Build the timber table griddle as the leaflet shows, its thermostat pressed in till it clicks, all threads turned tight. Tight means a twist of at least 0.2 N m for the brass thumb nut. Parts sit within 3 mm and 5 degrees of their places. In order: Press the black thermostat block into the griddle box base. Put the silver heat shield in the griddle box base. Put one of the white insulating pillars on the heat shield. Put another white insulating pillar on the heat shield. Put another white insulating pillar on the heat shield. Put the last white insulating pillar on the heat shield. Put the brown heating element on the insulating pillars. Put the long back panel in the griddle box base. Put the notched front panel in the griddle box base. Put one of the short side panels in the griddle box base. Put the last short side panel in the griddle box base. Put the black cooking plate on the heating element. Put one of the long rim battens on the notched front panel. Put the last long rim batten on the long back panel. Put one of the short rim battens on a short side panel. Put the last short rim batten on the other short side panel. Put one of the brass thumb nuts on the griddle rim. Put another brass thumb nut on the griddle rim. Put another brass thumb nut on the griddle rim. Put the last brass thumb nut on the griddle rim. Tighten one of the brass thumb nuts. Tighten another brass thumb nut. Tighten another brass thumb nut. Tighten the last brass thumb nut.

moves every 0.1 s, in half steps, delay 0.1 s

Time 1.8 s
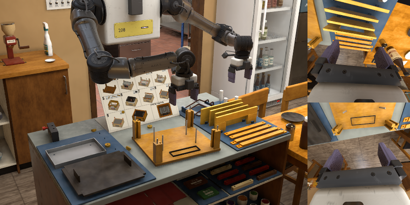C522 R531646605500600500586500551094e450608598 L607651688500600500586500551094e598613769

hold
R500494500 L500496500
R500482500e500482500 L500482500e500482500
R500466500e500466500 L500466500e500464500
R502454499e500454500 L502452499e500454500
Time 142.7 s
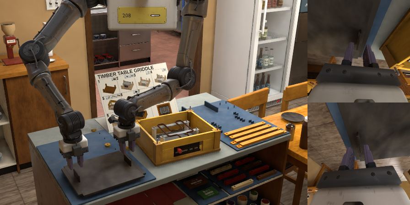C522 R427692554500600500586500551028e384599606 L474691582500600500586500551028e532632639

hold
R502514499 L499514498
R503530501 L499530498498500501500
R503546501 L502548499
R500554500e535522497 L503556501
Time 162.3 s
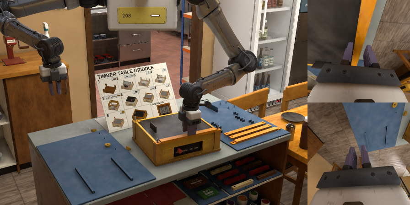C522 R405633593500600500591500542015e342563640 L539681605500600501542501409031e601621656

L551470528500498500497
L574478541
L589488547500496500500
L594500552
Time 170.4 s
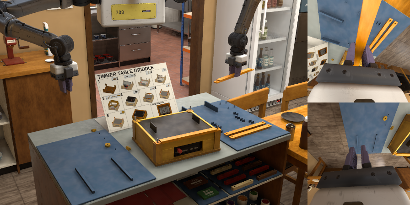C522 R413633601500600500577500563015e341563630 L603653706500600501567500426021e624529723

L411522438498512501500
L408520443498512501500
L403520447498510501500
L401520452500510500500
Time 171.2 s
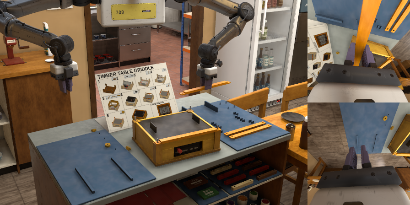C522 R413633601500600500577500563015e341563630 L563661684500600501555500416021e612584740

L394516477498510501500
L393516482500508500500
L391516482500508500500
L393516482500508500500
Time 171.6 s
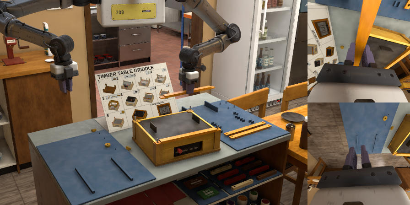C522 R413633601500600500577500563015e341563630 L540665678500600500548500412021e596608737

L398518483500508500500
L409522485500508500500
L436524489
L467524494
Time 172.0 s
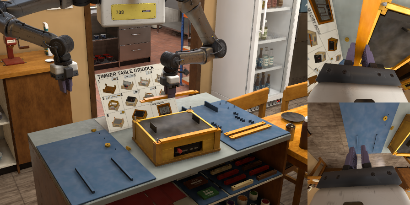C522 R413633601500600500577500563015e341563630 L518669675500600500543500410021e579624730

L489516497
hold
hold
hold
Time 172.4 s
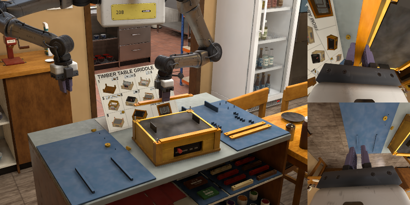C522 R413633601500600500577500563015e341563630 L514672674500600500543500410021e574627729

hold
L500500485500502500500
L498500469
L497502451
L495506445
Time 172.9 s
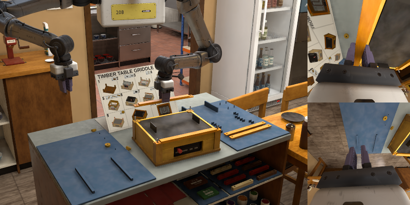C522 R413633601500600500577500563015e341563630 L514672669500600500542500409021e574628726

L495512453
L498516467500500500500
L499522484
L498526494
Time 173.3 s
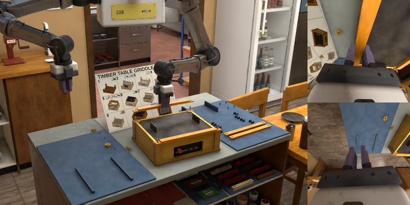C522 R413633601500600500577500563015e341563630 L513675661500600500542500409021e571630719

L500524500
L500520500
L500516500
L500514500
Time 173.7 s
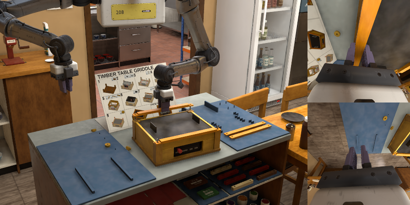C522 R413633601500600500577500563015e341563630 L513680660500600500542500409021e570631719

hold
hold
L500500500
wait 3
L501506502
L499512503
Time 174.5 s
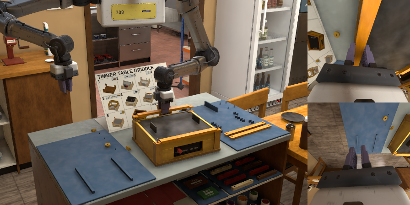C522 R413633601500600500577500563015e341563630 L513682660500600500542500409021e570631719

L499516503
L499516503
L499514503
L499512503
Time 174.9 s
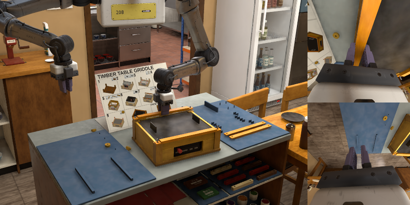C522 R413633601500600500577500563015e341563630 L513685661500600500542500409021e569631719

hold
hold
hold
L499502503500502500510
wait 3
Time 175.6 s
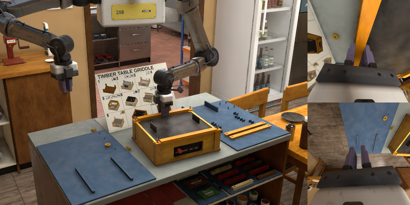C522 R413633601500600500577500563015e341562630 L513686661501600500542500409021e569631719

hold
L502498499500500500500
L502492499
L500480500
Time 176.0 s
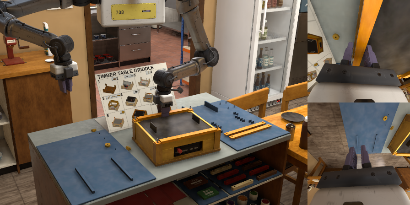C522 R413633601500600500577500563015e341563630 L513686661500600500541500409031e569631719

L502470499
L506468498
L521470501
L541474504500498500500
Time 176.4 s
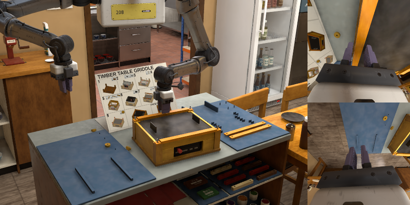C522 R413633601500600500577500563015e341563630 L514680661500600500542500409031e571630720

L569486505500498500497
L593502508500498500500
L607510507500496500500
L612514508
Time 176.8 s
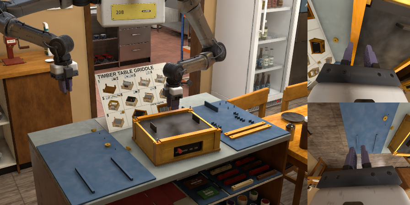C522 R413633601500600500577500563015e341562630 L530678662500600500543500410028e585622724

L610516509500496500500
L610518509
L610516509500496500500
L612516508
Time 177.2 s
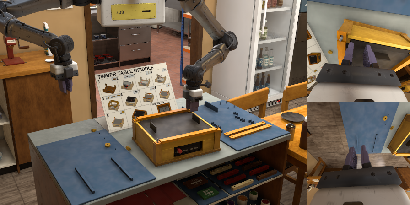C522 R413633601500600500577500563015e341562630 L550681664500600500545500411028e595612728

L612516510500498500500
L610516509500496500500
L610516509
L612516508500496500500e525462507
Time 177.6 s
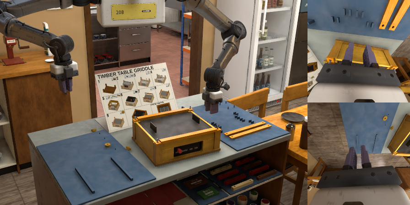C522 R413633601500600500577500563015e341562630 L574685666500600500547500412028e605600731

L612516508
L610516509500498500500
L606518508500496500500
L601520507
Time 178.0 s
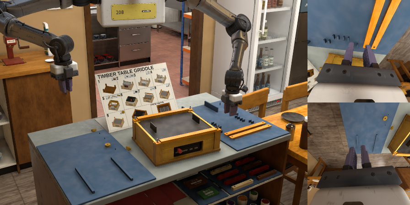C522 R413633601500600500577500563015e341563630 L597688668500600500549500413028e610593731

L580524506
L550526505
L521522501
hold
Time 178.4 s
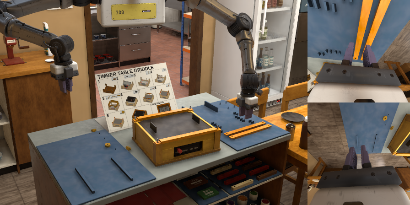C522 R414633601500600500577500563015e341563630 L614693669499600500550501414028e611592729

L502502499499498498500
hold
hold
hold
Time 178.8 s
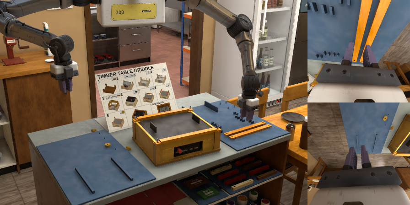C522 R413633601500600500577500563015e341563630 L615695669500600500551500414028e610593729

hold
L500516500
L499534498
L497554497
L497564499
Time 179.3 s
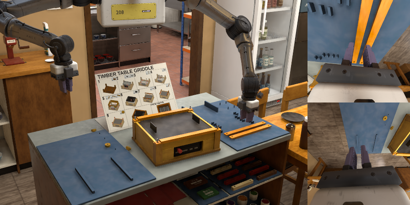C522 R413633601500600500577500563015e341563630 L615698669500600500551500414028e609596728

L498556501
L500538500
L502518499
hold
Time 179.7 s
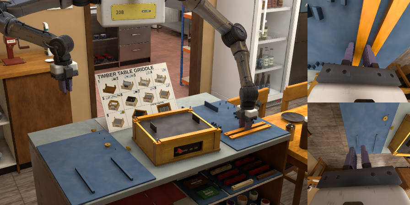C522 R413633601500600500577500563015e341563630 L615709669500600500551500414028e603605724

hold
L500500500500500500472
L500500500
hold
hold
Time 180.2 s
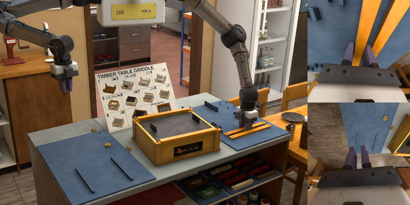C522 R413633601500600500577500563015e341563630 L615710668500600500551500414028e603605724

hold
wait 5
L502500499
hold
hold
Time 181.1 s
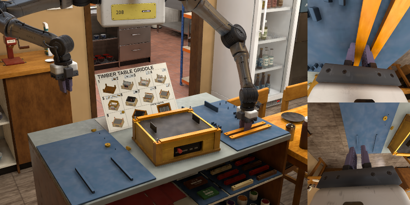C522 R413633601500600500577500563015e341563630 L615710668500600500551500414021e603605724

hold
L500488500
L499474498
L499464498
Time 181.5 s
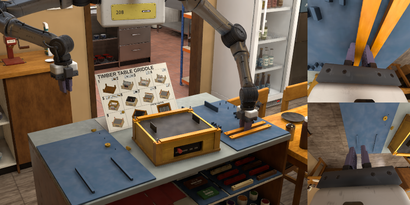C522 R413633601500600500577500563015e341563630 L615708668500600500551500414021e604603725

L493460498501496502500
L478444490501490502500
L459430484500484500500
L437430474500476500500
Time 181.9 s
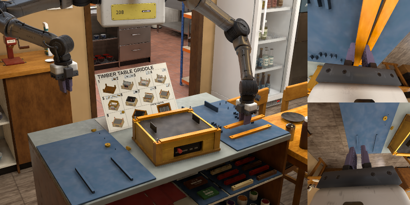C522 R413633601500600500577500563015e341563630 L612698667500600500555500417021e607599727

L420438467500468500500
L408448462501464502500
L404458462501462502500
L403466460500462500500
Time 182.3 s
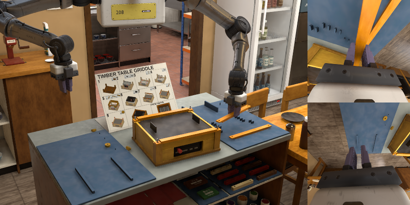C522 R413633601500600500577500563015e341563630 L595685660500600500573500432021e609596729

L403470460500462500500
L406474461500462500500
L406476461500462500500
L403478460500462500500
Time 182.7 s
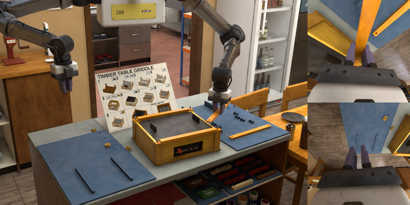C522 R413633601500600500577500563015e341563630 L575679652500600500589500455021e602606726

L403478460501460502500e436566470
L406478461500460500500
L406478461500462500500
L404478462500464500500
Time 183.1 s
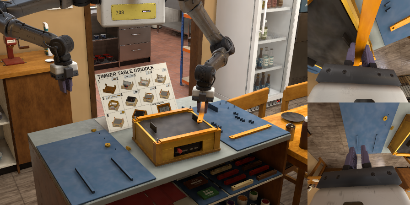C522 R413633601500600500577500563015e341563630 L555674644500600500598500482021e589619719

L403476460500462500500
L404480462500462500500
L406482461500462500500
L406486461498462501500
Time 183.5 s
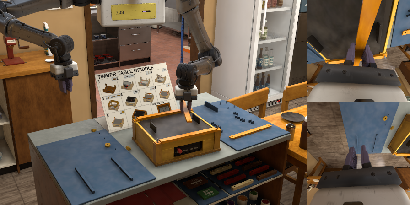C522 R413633601500600500577500563015e341563630 L534670635500600500599500510021e572630710

L406490461498464501500
L413500465500466500500
L428510471500470500500
L452518482500480500500
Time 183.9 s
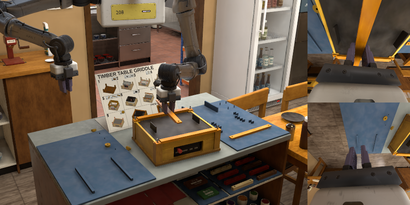C522 R413633601500600500577500563015e341563630 L515669627500600500593500536021e553636700

L474522492500490500500
L492516496
L497506499
hold
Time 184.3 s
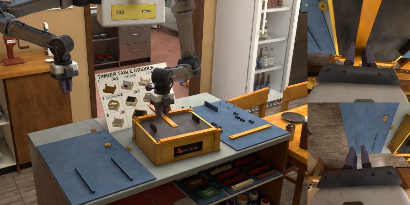C522 R413633601500600500577500563015e341563630 L510672625500600500591500542021e545637698

hold
hold
L486500494
L470500485
L450500476
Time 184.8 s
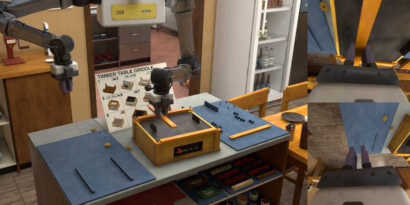C522 R414633601500600500577500563015e341563630 L508672625500600500591500542021e545637698

L442500470
L441504473
L448508477
L465516484
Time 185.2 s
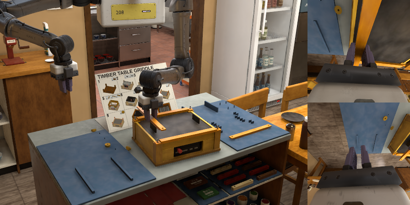C522 R413633601500600500577500563015e341563630 L496673619500600500591500542021e536637691

L480522490
L490526495
L497528499
L500526500
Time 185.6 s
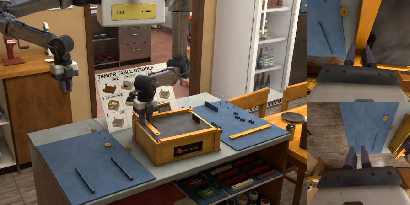C522 R413633601500600500577500563015e341563630 L492678617500600500591500542021e532636688

L503522501
L500518500
L500516500
hold
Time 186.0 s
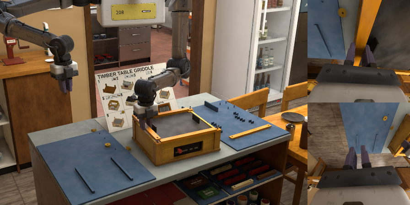C522 R413633601500600500577500563015e341563630 L492683617500600500591500542021e532636689

hold
hold
L498504501
L497508499
L497510499
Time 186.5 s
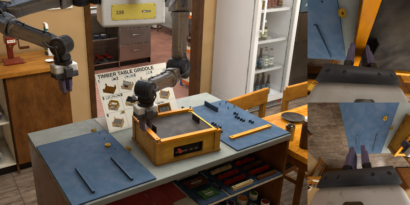C522 R413633601500600500577500563015e341563630 L492683617500600500591500542021e531636689

L499510498
L499510498
L498508501
hold
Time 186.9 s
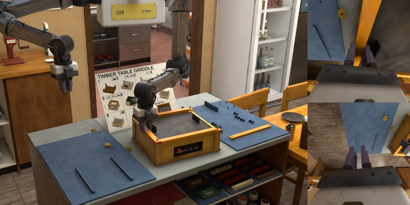C522 R413633601500600500577500563015e341563630 L492686617500600500591500542021e531636689

hold
L497502499501500502500
hold
hold
L499500498500500500500
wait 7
L500500500500500500510
hold
hold
hold
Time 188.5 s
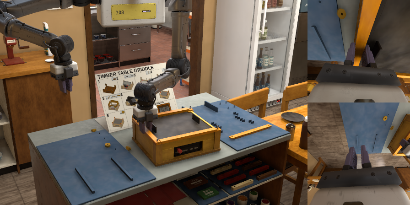C522 R413633601500600500577500563015e341563630 L492686617500600500591500542021e531636689

hold
hold
hold
L500492500
L499480498501500502500
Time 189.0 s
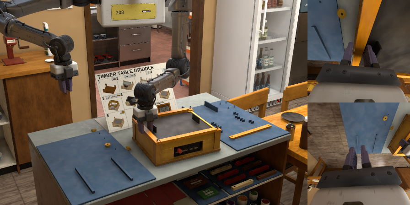C522 R413633601500600500577500563015e341563630 L492686617500600500591500542031e531636689

L499472498
L502468499500502500500
L514460506500504500500
L531450511500510500497
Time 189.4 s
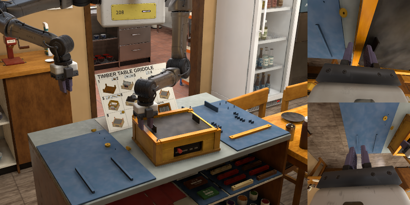C522 R413633601500600500577500563015e341563630 L492681617499600500591501542031e531636689

L554450518500518500500
L573460525500524500500
L590472532502530499500
L599484533502532499500
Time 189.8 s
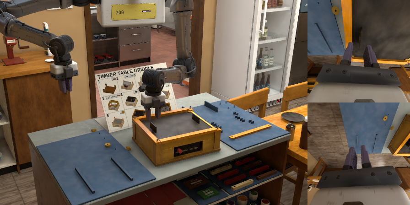C522 R413633601500600500577500563015e341563630 L502671620499600499595501531031e541637692

L603496534500532500500
L603502534500534500500
L603506534500534500500
L601510533500534500500
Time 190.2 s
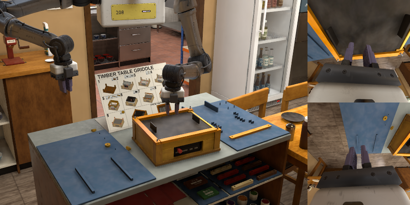C522 R413633601500600500577500563015e341563630 L524669627499600500600501507028e561634700

L601512535502534499500
L601512535502532499500
L601512535500532500500
L600512535500532500500
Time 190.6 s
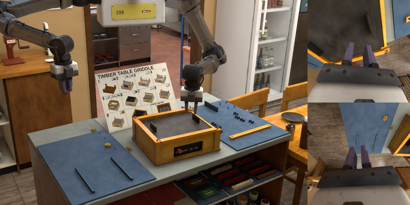C522 R413633601500600500577500563015e341563630 L545671635499600501598501482028e579626709

L600510535500534500500
L601510533500534500500
L603512534499532498500
L601512535500532500500
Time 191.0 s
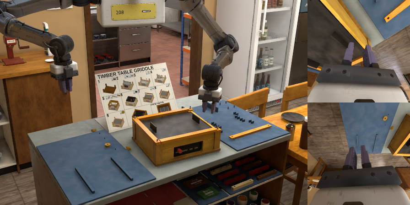C522 R413633601500600500577500563015e341563630 L567674642499600501591501458028e595615718

L601512535500532500500
L601514535500534500500
L601518535500534500500
L600522535500532500500
